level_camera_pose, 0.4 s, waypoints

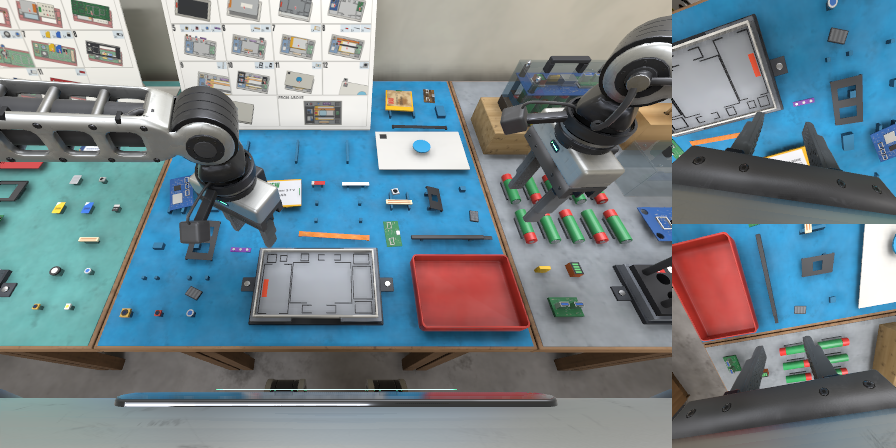R 290 362 273, -1 100 0, -5 0 100, 52. L -134 414 245, 0 100 0, -88 0 48, 54. Base. Head 0 58. Camera 473, 0 85 53, 100 0 0
R573591318499600500495500600052 L467603311500600500412500548054 B500500500 E500500

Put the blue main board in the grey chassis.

L443603330499600500442500581054 E500499
